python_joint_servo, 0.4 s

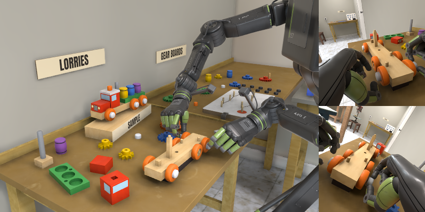R joints 74 10 -118 72 30 10 63, 469 145 828, -5 47 -88, 40 82 41, 8, tips 18 30 107, 18 62 109, 6 45 63, -11 42 56, -22 42 51. L joints 2 38 -61 123 -48 -94 129, 371 204 830, 65 -5 -76, -48 -80 -36, 15, tips 17 -25 106, 17 -68 108, 6 -43 74, -10 -40 66, -22 -39 59. Torso joints 456. Base. Camera 471 1007 1244, 7 -94 -34, -100 -7 1
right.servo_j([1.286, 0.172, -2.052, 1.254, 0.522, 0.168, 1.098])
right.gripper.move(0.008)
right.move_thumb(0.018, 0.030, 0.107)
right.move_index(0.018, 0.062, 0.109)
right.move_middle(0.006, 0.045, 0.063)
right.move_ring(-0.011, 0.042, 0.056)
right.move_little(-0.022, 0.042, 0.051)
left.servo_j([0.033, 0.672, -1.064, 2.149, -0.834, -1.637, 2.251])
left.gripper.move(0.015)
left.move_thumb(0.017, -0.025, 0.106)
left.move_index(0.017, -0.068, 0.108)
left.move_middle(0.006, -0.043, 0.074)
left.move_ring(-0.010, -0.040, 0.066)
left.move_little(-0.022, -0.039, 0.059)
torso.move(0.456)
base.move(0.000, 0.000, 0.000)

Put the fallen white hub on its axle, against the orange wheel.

right.servo_j([1.275, 0.176, -2.036, 1.274, 0.518, 0.145, 1.085])
right.gripper.move(0.000)
right.move_thumb(0.018, 0.033, 0.105)
right.move_index(0.019, 0.056, 0.106)
right.move_ring(-0.011, 0.043, 0.056)
right.move_little(-0.022, 0.041, 0.051)
left.gripper.move(0.016)
left.move_thumb(0.017, -0.026, 0.106)
left.move_ring(-0.010, -0.040, 0.065)
left.move_little(-0.021, -0.039, 0.059)
